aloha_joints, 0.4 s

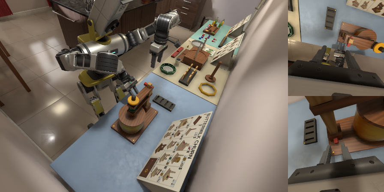R joints 114 -12 -121 129 -129 78 141, 319 54 875, 68 16 -72, 22 -98 -1, 31. L joints 134 36 -99 102 -52 101 79, 361 134 1142, 1 0 -100, 23 -97 0, 60. Torso joints 358. Base. Camera 749 -394 1581, -42 52 -74, 68 72 12
[2.346, 0.637, -1.721, 1.774, -0.908, 1.757, 1.382, 0.55, 1.995, -0.217, -2.105, 2.249, -2.248, 1.362, 2.460, 0.28, 0.358, 0.000, 0.000, 0.000]

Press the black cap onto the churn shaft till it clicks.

[2.345, 0.636, -1.721, 1.774, -0.909, 1.756, 1.382, 0.55, 1.937, -0.201, -2.130, 2.211, -2.293, 1.370, 2.419, 0.28, 0.358, 0.000, 0.000, 0.000]
